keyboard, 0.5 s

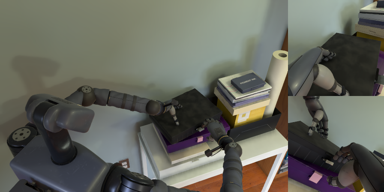R 247 1047 900, -19 78 60, -23 -63 74, 48, tips 15 13 124, 21 76 125, 4 77 125, -12 81 122, -27 82 109. L 117 1022 1003, 51 86 -2, -20 9 -98, 96, tips 15 12 123, 21 -106 124, 4 -106 125, -12 -106 121, -28 -104 102. Camera 1288, -4 66 75, 100 6 0

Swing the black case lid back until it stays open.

R> a16 r30 w32 i9 e6 j2 z4 index -1 3 0 middle 0 1 0 L> ring 0 1 0
